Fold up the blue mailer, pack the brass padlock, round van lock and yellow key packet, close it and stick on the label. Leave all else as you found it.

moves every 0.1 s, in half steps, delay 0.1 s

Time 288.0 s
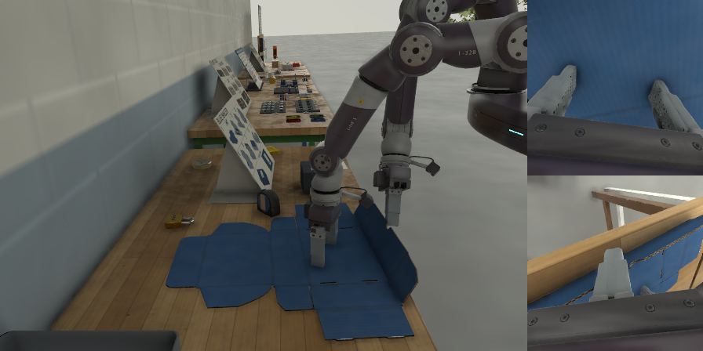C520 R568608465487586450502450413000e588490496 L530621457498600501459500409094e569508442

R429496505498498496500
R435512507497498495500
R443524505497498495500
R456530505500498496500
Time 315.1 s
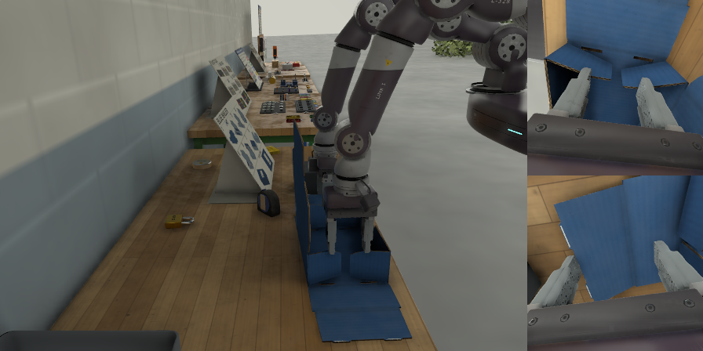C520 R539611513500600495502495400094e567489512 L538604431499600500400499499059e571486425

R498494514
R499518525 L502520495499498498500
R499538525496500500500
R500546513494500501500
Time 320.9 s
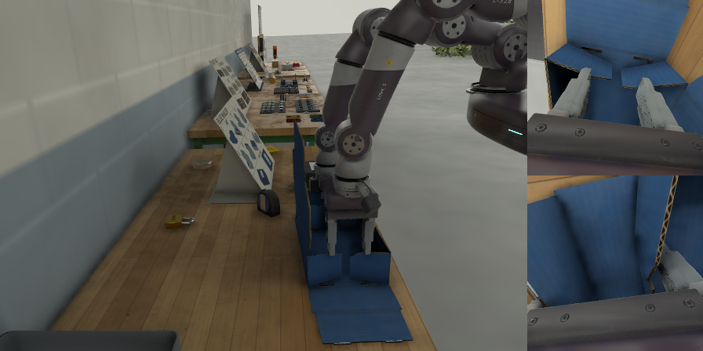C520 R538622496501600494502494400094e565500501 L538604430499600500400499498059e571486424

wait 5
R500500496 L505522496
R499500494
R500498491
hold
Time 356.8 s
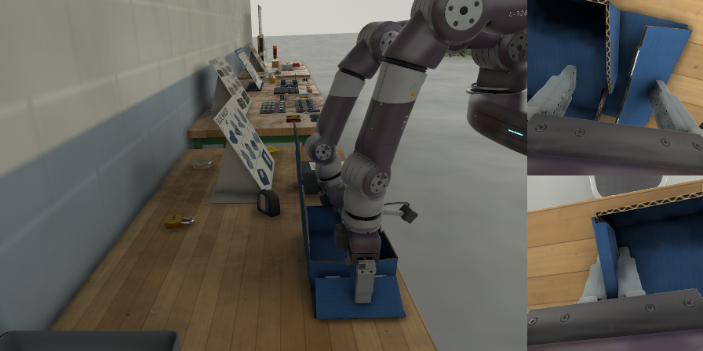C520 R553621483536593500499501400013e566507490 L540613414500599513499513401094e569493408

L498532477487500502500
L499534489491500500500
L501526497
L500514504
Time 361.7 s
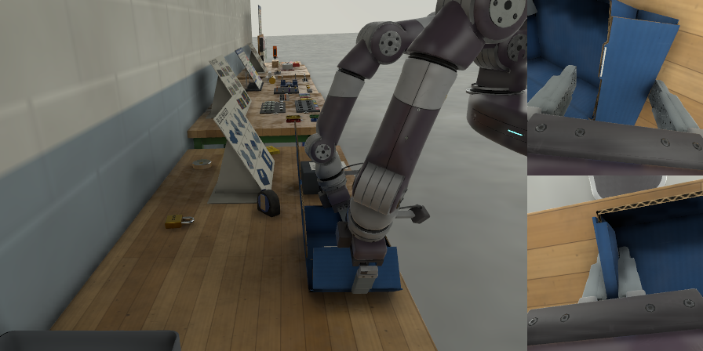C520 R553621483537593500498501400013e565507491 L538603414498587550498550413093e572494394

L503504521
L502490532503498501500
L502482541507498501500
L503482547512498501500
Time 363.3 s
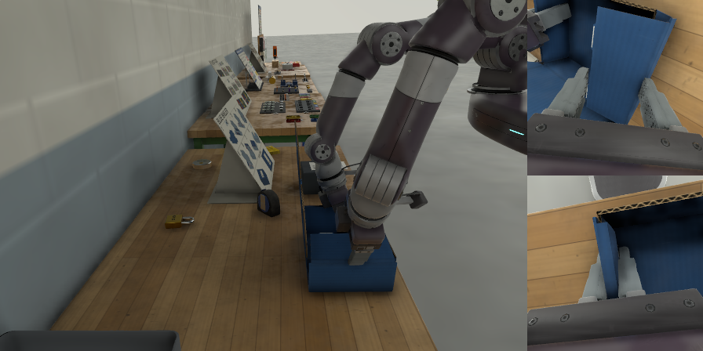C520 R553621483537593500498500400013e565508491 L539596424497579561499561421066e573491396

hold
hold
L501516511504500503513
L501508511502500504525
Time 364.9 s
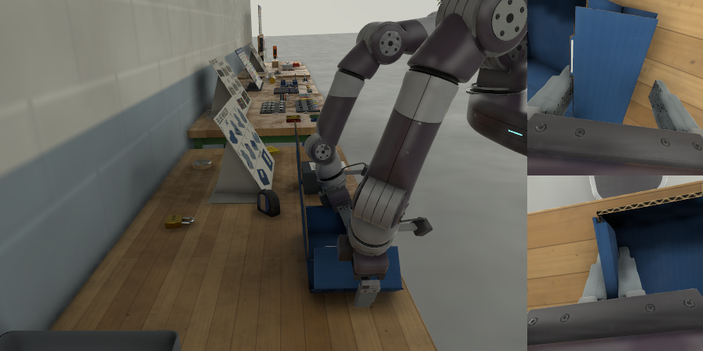C520 R553620483538593500499500400013e565507490 L538607410499586550499550414094e572497391

hold
L501500502
hold
hold
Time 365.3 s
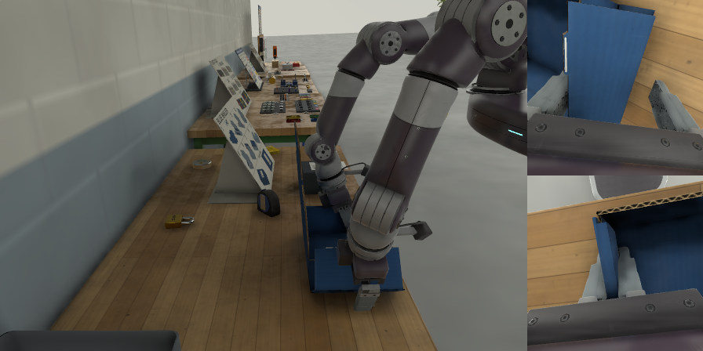C520 R553621483537593500499500400013e565507490 L538608409500587550499550413094e571498391

L500500500
hold
L498500501
hold
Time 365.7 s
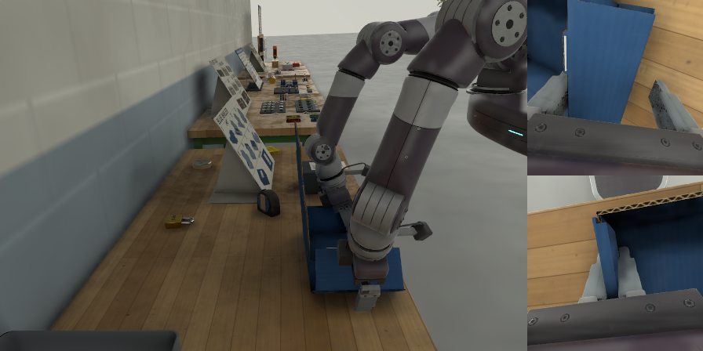C520 R553620483537593500499500400013e565507490 L538608409500587550499550413094e571498391

hold
hold
L501498515
L501498530499500503500
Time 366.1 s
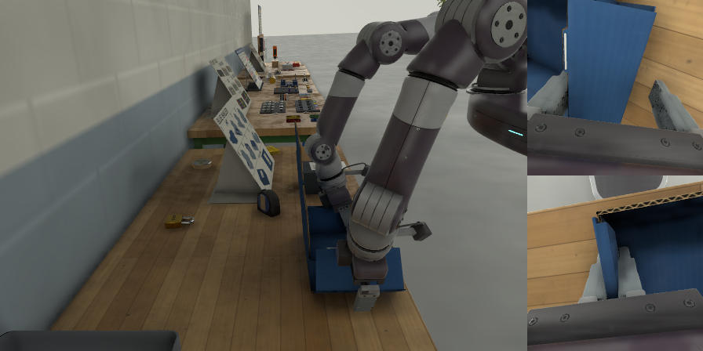C520 R553621483537593500499500400013e565507490 L538608410500587550499550413094e571498391

L502498532
L502496528501498502500
L500486527
L501478526501498502500
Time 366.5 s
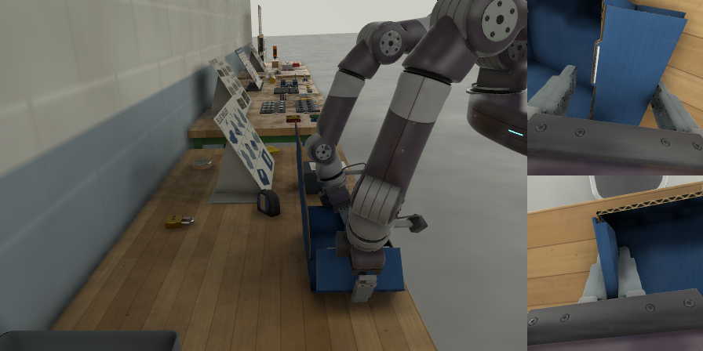C520 R553620483537593500499500400013e566507490 L538607416498587550499550413094e571497395

L501472530505498502500
L501470535510498502500
L501472539517500503500
L500476538522500500491
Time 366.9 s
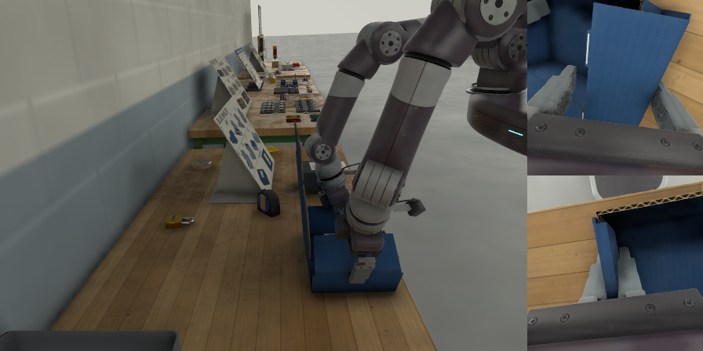C520 R553621483537593500499500400013e565507490 L538601423496584554499554416094e572492398

L501488520517500499500
L501500502506500499491
L500504496
L500504496501500502491
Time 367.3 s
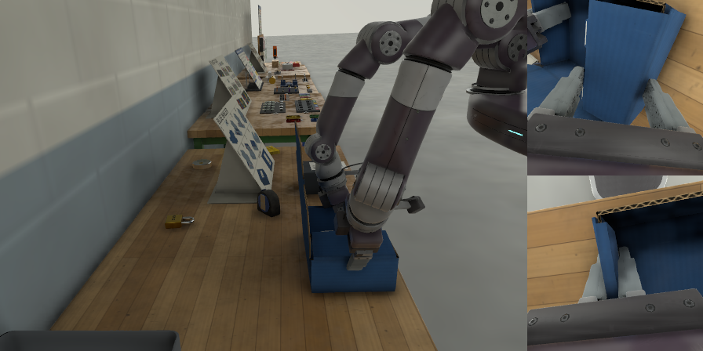C520 R553620483537593500499500400013e565507490 L538599426496579562499562421077e572493397

L502506495
L502504495500500500500
L501502497
hold
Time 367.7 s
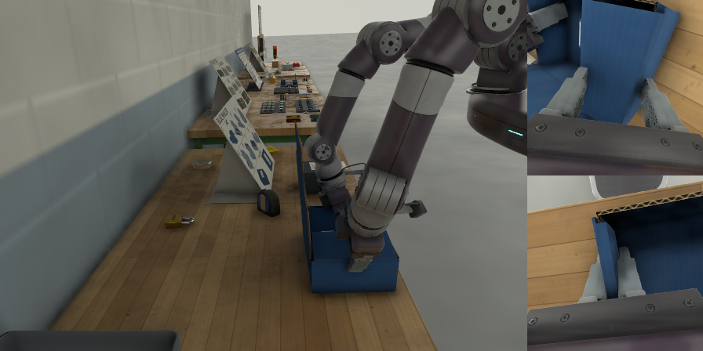C520 R553621483537593500499500400013e566507490 L539600425495579562499562421068e572494396

hold
L499500503
L499502503496500500497
L503510505475504494500
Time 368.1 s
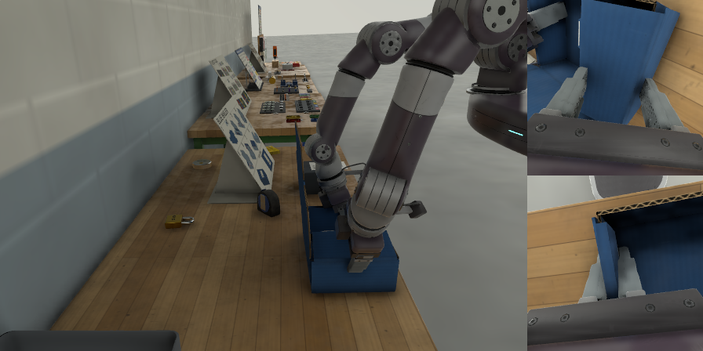C520 R553620483537593500499500400013e565507490 L538601425496579561499561420065e572494397

L506518508454506491494
L509520509451506490500
L512520506461506488494
L516522501473506484500
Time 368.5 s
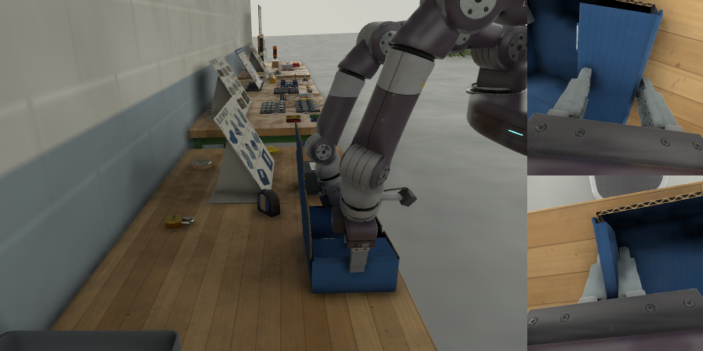C520 R553621483537593500500500400013e566507490 L540604426503593535499535407053e571490406

L523522498483506484495
L527522496487504482500
R511510499498500487510 L528524498486504480495
R511512499 L526520499484506481500
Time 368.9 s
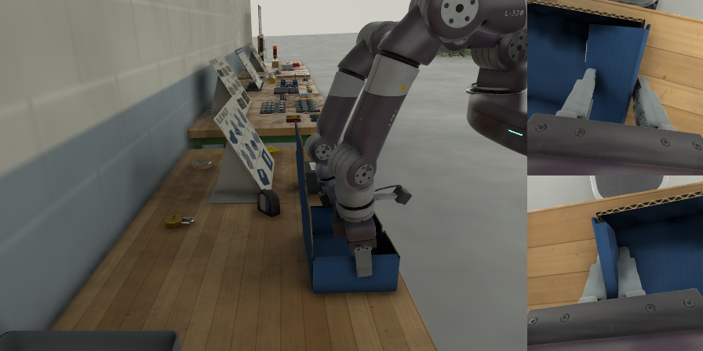C520 R553621483537593500500500400023e566507490 L544609425518596520499521402044e568494413

R509514500500500487505 L530522497485504478495
L527520496483502477500
R510516502501498488508 L527522496483502477495
R510516502503498488500 L526520494482502480500
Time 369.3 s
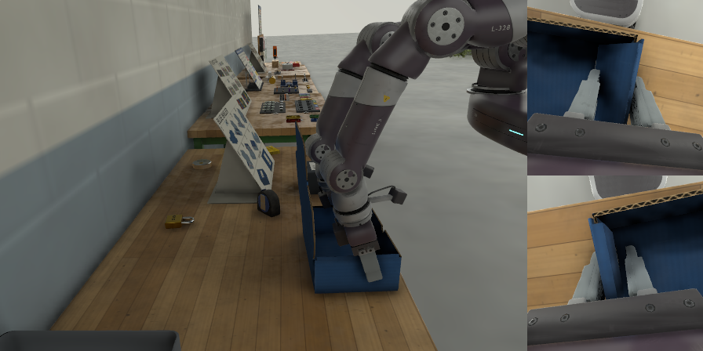C520 R553621483537593500500500400036e565507490 L550613424534594508499508400035e566501418

R511516504507500486508 L526516494482502482500
R511516504507500488500 L514510498489502487500
R511514504507500488500 L505504497496500495493
R512502503 L500502496
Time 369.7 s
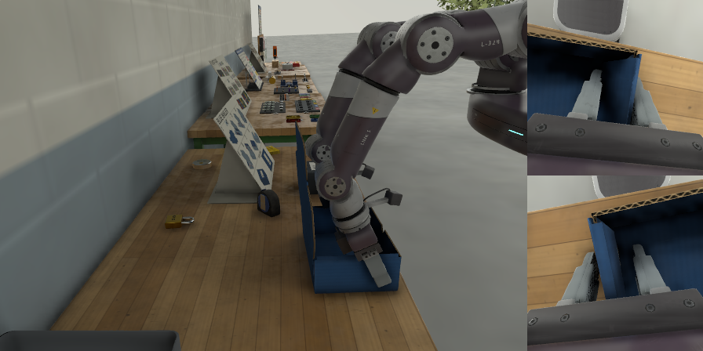C520 R553621483537593503499503400045e566508489 L554616423542591500499500400028e565505420

R511488504505498487500 L500502496500502500492
R508466503 L500500491
R503446501502498495500 L504500489500500500490
R496430502501498502500 L505498491
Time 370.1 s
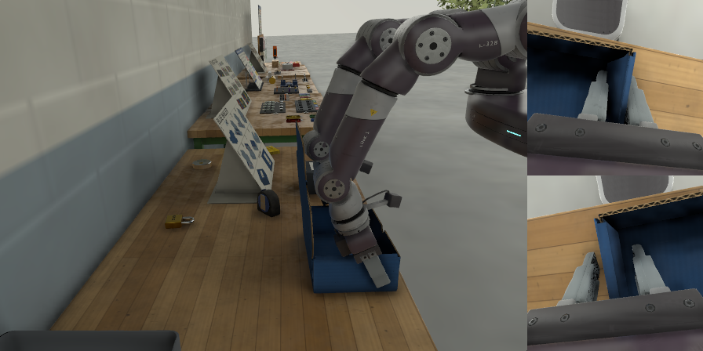C520 R553614484541591505500505400044e566502489 L553616422542591500499501400016e565505419

R491420504501500511500 L504498494498500501492
R488426508498500532500 L502498495498500501492
R487436511497498550500 L501496497498500501493
R495460507499500536500 L502496499498500501493
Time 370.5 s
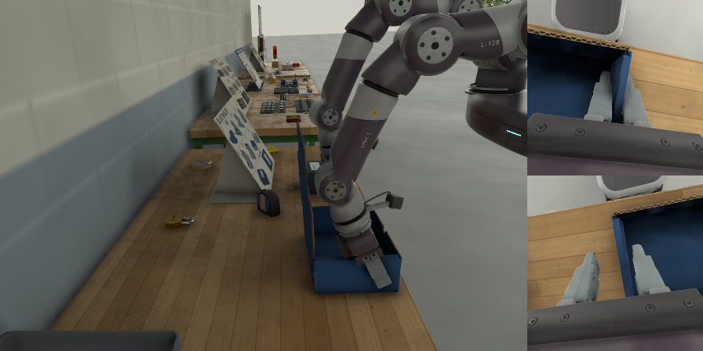C520 R550598485518598504499504400044e573481491 L553616421542591500499500400014e565505418

R501484502 L503498501500500500493
R500498500500500500500
hold
hold
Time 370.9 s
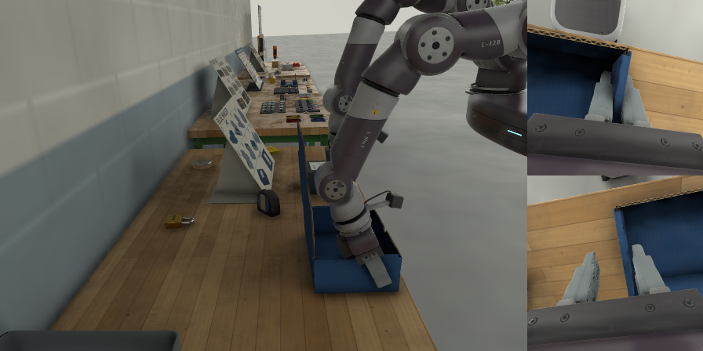C520 R550597485513599504499504400044e575478491 L553616421543590500499500400013e565505418

hold
hold
hold
L500498500
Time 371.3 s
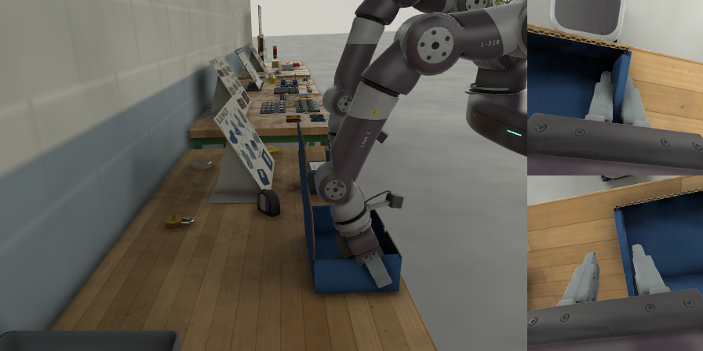C520 R550597485514599504499504400044e575478491 L554616421543590500499500400012e565505418

hold
L503498501500500500508
L503504501
L503510501
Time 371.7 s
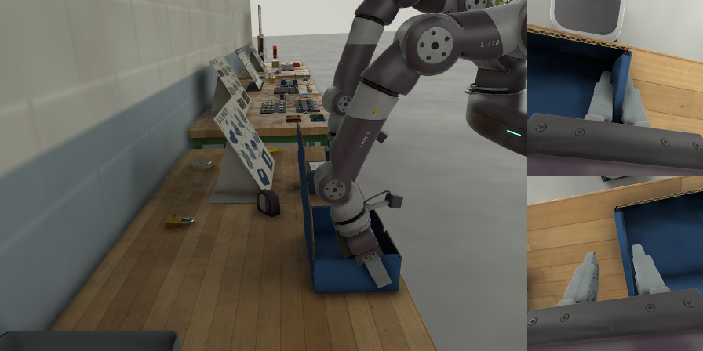C520 R550597485514599504499504400044e574478491 L553616421543590500499500400013e565505418

L502514499
L502520499
L503524501500500500508
L504524500
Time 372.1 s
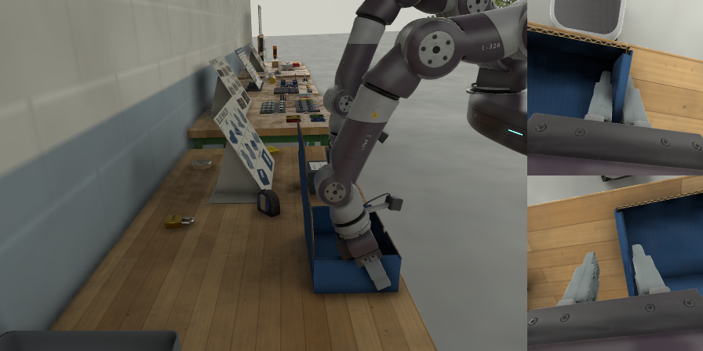C520 R550597485513599503499504400044e574478491 L553618421542591500499500400014e565507418

L504526500
L507528501
hold
hold
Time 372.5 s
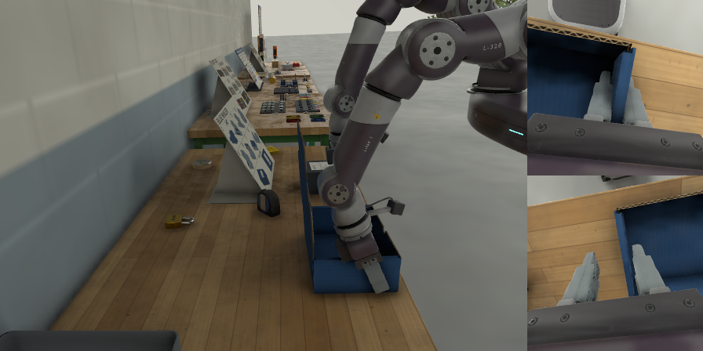C520 R550597485513599503499504400044e574478491 L552619421538592499498500400014e565507419

hold
L511520499499500489510
hold
L512520501501500488504
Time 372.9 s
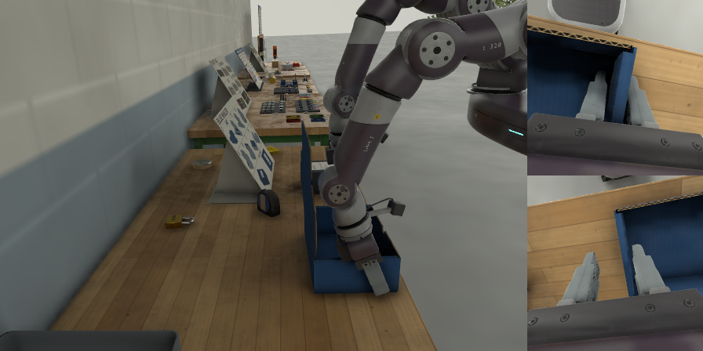C520 R550597485513599503499504400044e574478491 L552620421537593499498500400024e565507419

hold
L513518498497500484508
L513518496492500484500
R496484506502484504508 L513518494489500485507
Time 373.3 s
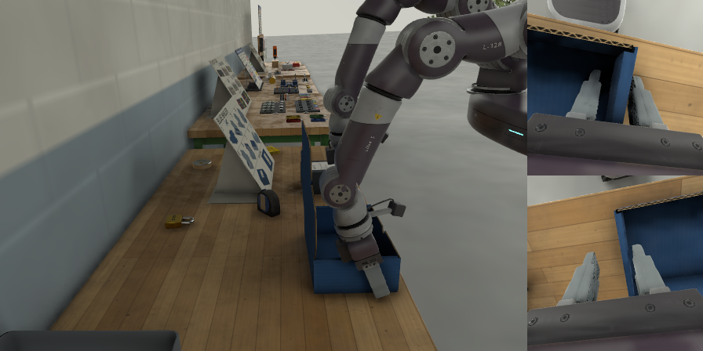C520 R550596485513599503499504400044e574478491 L552620421536593499499499400036e565507419

R492456515506458508500 L513518494486500485500
R490436520509442509507 L513512494
R489430523510436511500 L513500494493502486500
R488430521510436511508 L511482495
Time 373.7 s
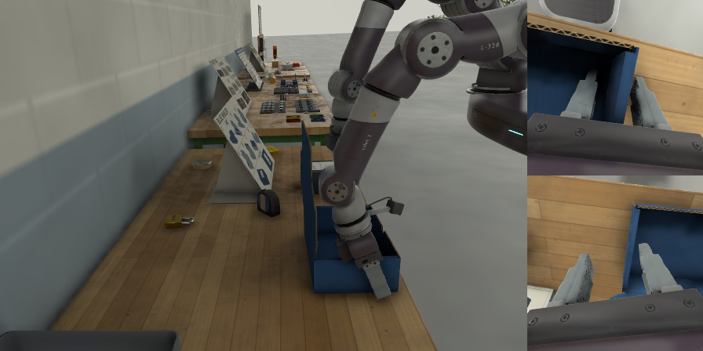C520 R548584490503599511537509408059e581467492 L552619420538592493500493400044e565507420

R491430522510436511500 L505460497
R493426523511436513508 L497436499498502496500
R493428523511436513500 L495424498502500504500
R492428521510436511508 L489422496507502519500
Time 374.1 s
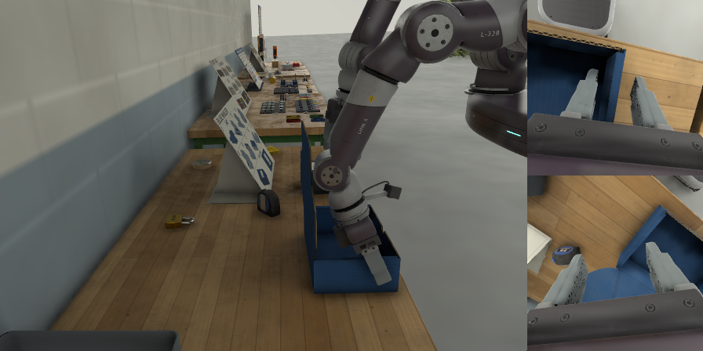C520 R546571494489598515571519432075e589458494 L552609419540592492499492400044e566500421

R490430520510436511500 L483426493513504540500
R489434523510438511508 L483420493513502549509
R490436525510438511500 L483402497505498544500
R488440539509446509503e522484514 L481390502502494537510e561394498
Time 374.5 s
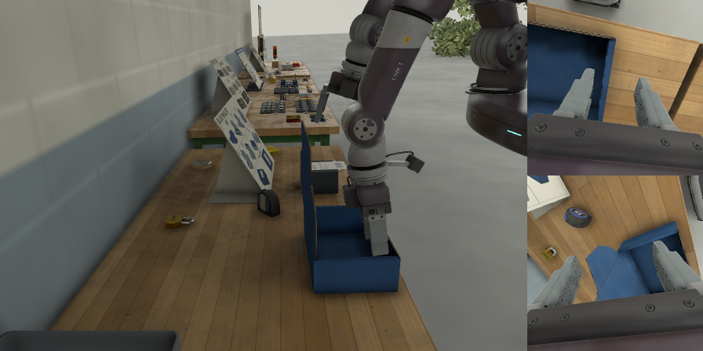C520 R543556499473596512593529475091e600447499 L548591418510599499499499400053e575477417

R485442561506464508500 L481386507500494533500
R482446582503482505500 L480386509500494533509
R478452602 L482384509500492533500
R476458613 L479386499499494531506
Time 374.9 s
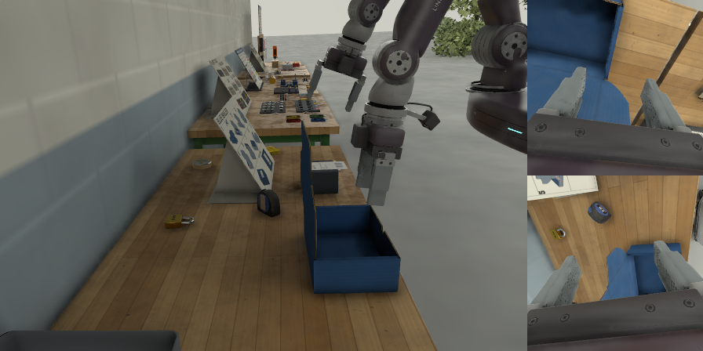C520 R539544513467594507594533499094e608441507 L544566419483598500503500400072e591454417

R477462615502500499500 L478392486500494527500
R482470588 L475402466500496518500
R493486541 L473414440
L478438440
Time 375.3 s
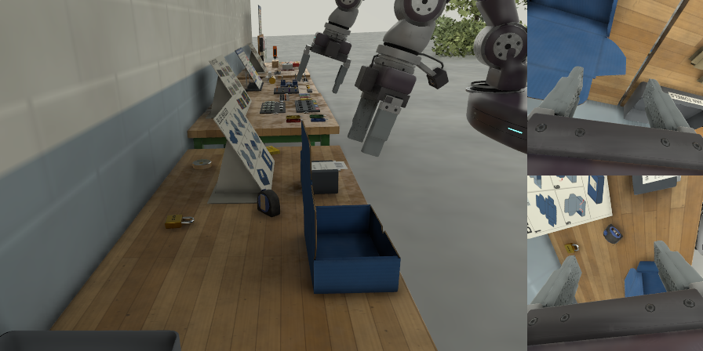C520 R535537535467594507594533499094e608441516 L538540412465594498507501400078e610441413

R501500497 L490470465
hold
hold
hold
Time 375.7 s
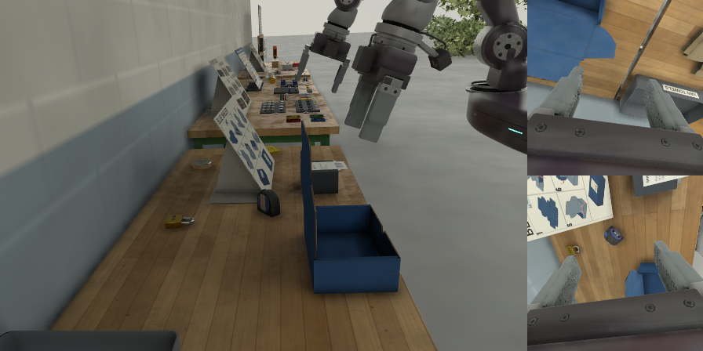C520 R534537534467594508594533499094e608441516 L536536408466594499507501400078e611440411

hold
R504498498
L503500496
R504498500
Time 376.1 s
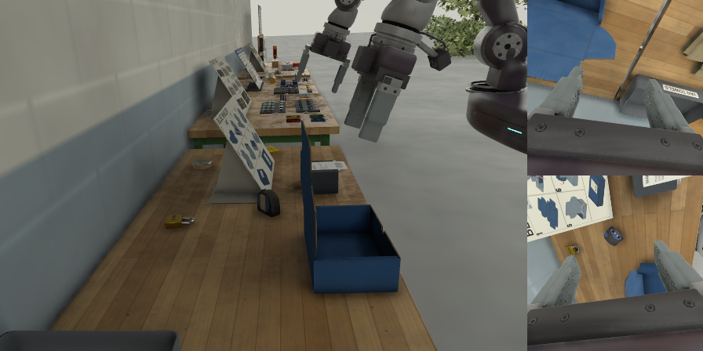C520 R535537535467594508594533499094e608441516 L536537408466594498507501400078e611440411

hold
hold
hold
B501499500
B505495500
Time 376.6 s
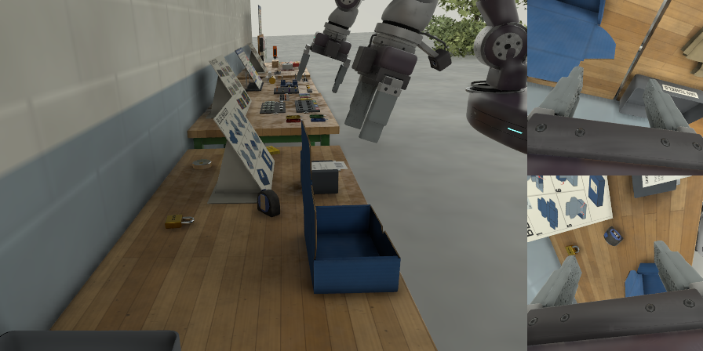C520 R535537535467594508594533499094e608441516 L537537408466594498507501400078e611440411

B511489500
B516483499
R495504507500500500500 B521478499
B527473499
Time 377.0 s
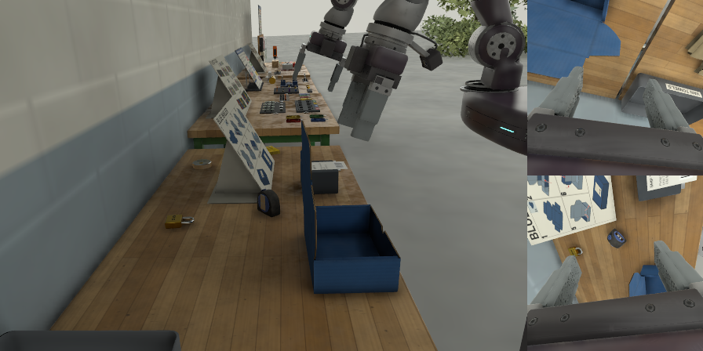C520 R530536540467594508594533499094e601441523 L531537413466594499507501400078e604440419

B531468499
B535464499
B539460499
B542457499
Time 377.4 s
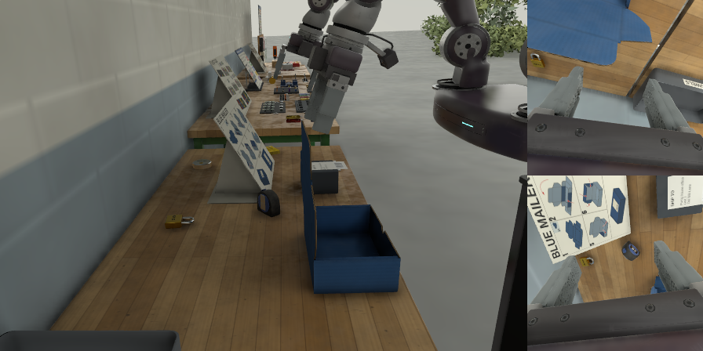C520 R515537555467594508594533499094e586441539 L516537428466594499506501400078e588440434

B544455498
B546452498
B548450499
B548451499
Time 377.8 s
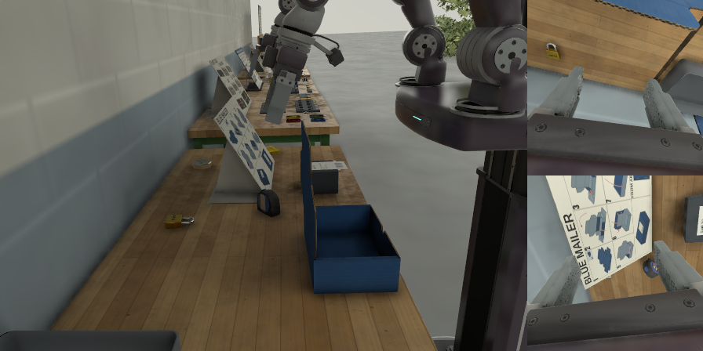C520 R495537577467594509594533498094e566441560 L496537450466594499506501400078e568440456

L503498501 B548451498
B548451498
B547451498
B544454499
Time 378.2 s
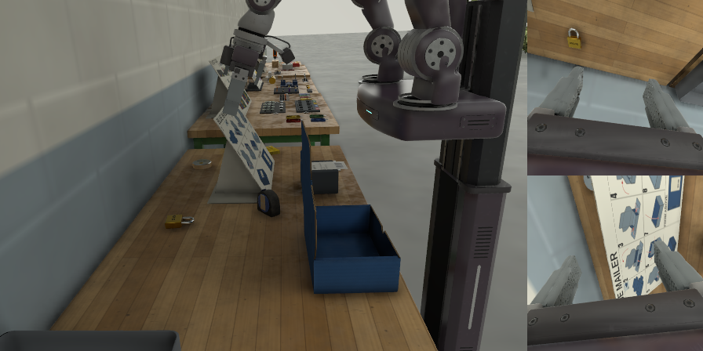C520 R474537599467594509594533498094e545441583 L474537472466594499505501400078e547440478

R504498500 B542457499
B539460499
B535464499
B531468499
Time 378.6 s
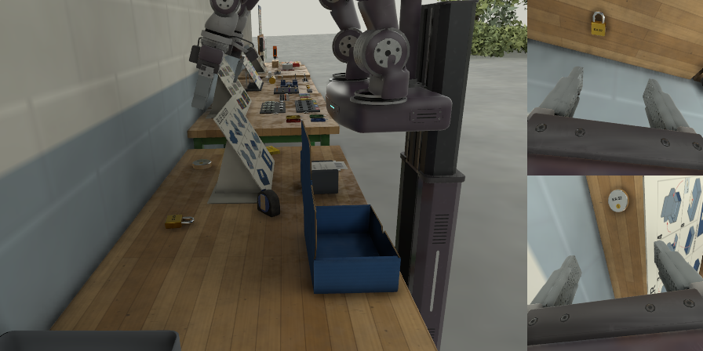C520 R456537620467594509594533498094e528441601 L456537492466594499505500400078e529440496

B527473499
B522478499
B516483499
B511488500
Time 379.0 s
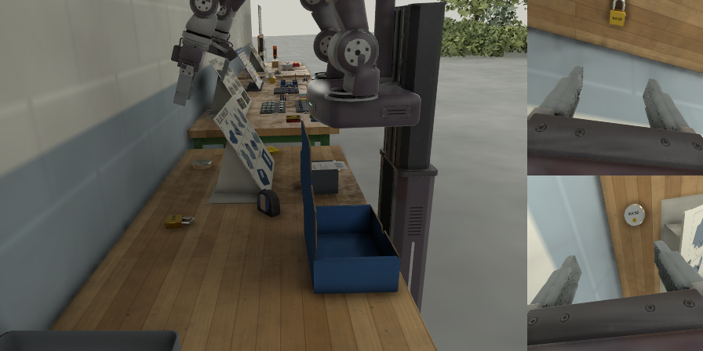C520 R447537630467594509594533497094e520441610 L446537503466594499505500400078e521440505

B506494500
hold
hold
hold
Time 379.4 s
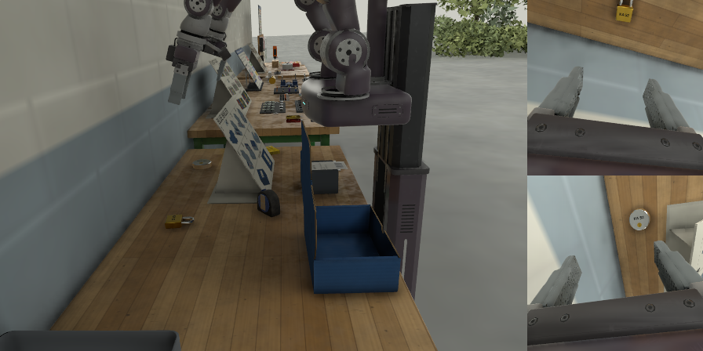C520 R444537633467594509594533497094e517441613 L443537506466594499505501400078e518440508

hold
hold
hold
hold
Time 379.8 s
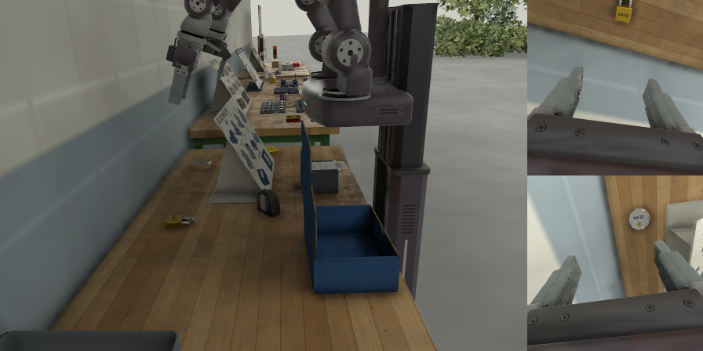C520 R444537633467594509594533497094e517441613 L443537506466594499505501400078e517440508

hold
R488548493496498487500 L495548489500498487500
R473598486494496474500 L486598480500496473500
R468616489494498474500 L481614483503496474500
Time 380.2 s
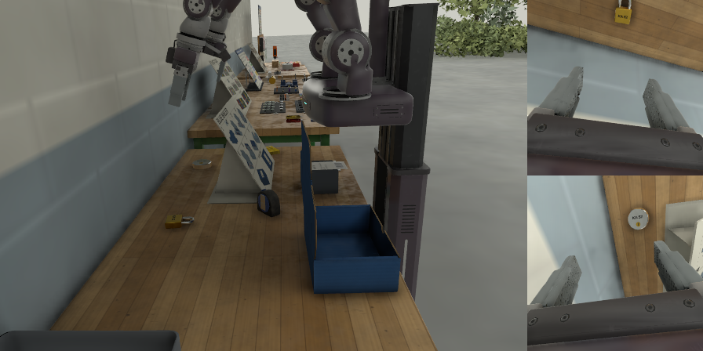C520 R443544632474596507596526498094e506447615 L443544505473596499506500400078e507446507

R475612494495498480500 L485610487502498481500
R490604498496498487500 L497602493500500487500
R503600501497500493500 L505598497500500491500
R502600504497500495500 L504598498500500491500
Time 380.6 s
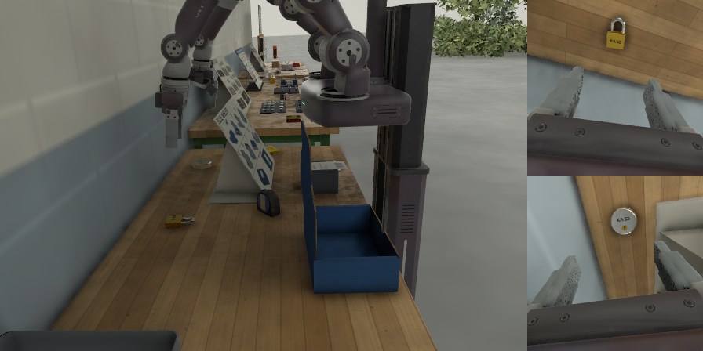C520 R437566631488599503599512499094e493459617 L439566502487599500507501400078e494457506

R497602504498500492500 L502600499500500491500
R495604504498500492500 L497602499499500494500
R495604504498500492500 L496602500499500494500
R497604504498500492500 L497602499500500491500
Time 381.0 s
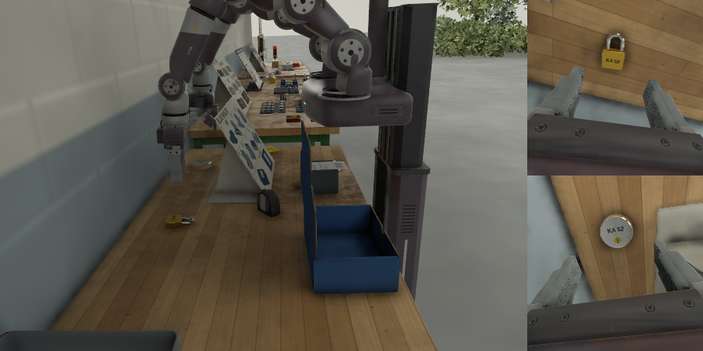C520 R437592632496600501600504498094e480482621 L438591502495600500507500400078e479479505

R499596503499500494500 L499592498501500493500
R501558502 L502556499501500497500
R503516501500500500500 L504516498500500500500
hold
